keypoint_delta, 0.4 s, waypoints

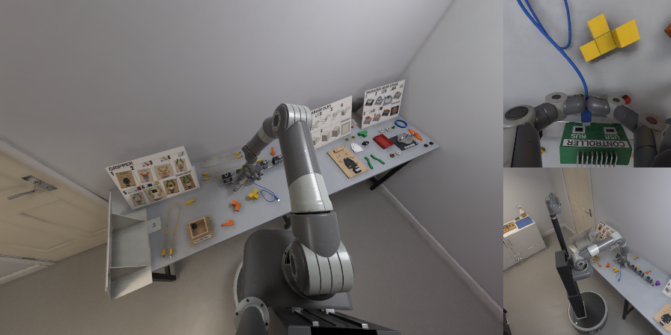R 4 981 560, 2 100 -8, -92 -1 -39, 0, tips 0 -14 157, 30 125 157, 0 9 159, -30 123 158. Base. Camera 1044, 0 83 56, 100 0 0

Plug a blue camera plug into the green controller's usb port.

R456519490500499490500499490t500502498i500501499m500496498r500502499 B500500500
